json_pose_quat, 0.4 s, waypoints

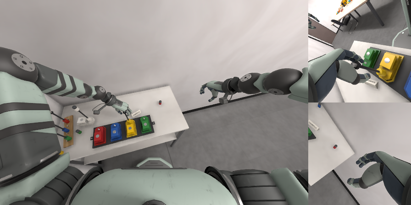R 450 -271 1131, 0 1 -100, 91 42 0, 43, tips 13 11 104, 20 67 106, 6 67 105, -8 34 55. L 427 185 981, 1 2 -100, 13 99 2, 31, tips 13 -18 104, 20 -62 105, 5 -62 105, -8 -34 55. Base. Head 0 56. Camera 125 0 1555, 56 0 -83, 0 -100 0
{"right": {"position": [0.450, -0.271, 1.131], "rotation": [0.001, -0.540, -0.842, -0.003], "gripper": 0.043, "thumb": [0.013, 0.011, 0.104], "index": [0.020, 0.067, 0.106], "middle": [0.006, 0.067, 0.105], "ring": [-0.008, 0.034, 0.055]}, "left": {"position": [0.427, 0.185, 0.981], "rotation": [0.005, 0.063, 0.998, 0.008], "gripper": 0.031, "thumb": [0.013, -0.018, 0.104], "index": [0.020, -0.062, 0.105], "middle": [0.005, -0.062, 0.105], "ring": [-0.008, -0.034, 0.055]}, "base": [0.000, 0.000, 0.000], "head": [-0.002, 0.978]}

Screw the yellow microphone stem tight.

{"right": {"gripper": 0.044, "ring": [-0.008, 0.034, 0.056]}, "left": {"position": [0.423, 0.184, 0.985], "rotation": [0.001, -0.391, 0.920, 0.008], "gripper": 0.032, "thumb": [0.013, -0.018, 0.105]}}
